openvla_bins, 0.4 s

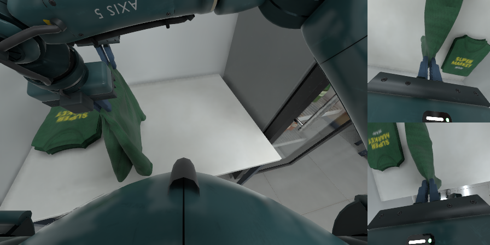R -190 -37 325, -9 28 95, 97 -17 15, 6. L -242 -191 454, -2 58 81, -97 18 -15, 6. Base. Head 0 50. Camera 1396, 0 -64 -77

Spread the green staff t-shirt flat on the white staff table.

143 136 142 128 123 133 13 144 136 142 126 123 132 15 128 128 128 128 128
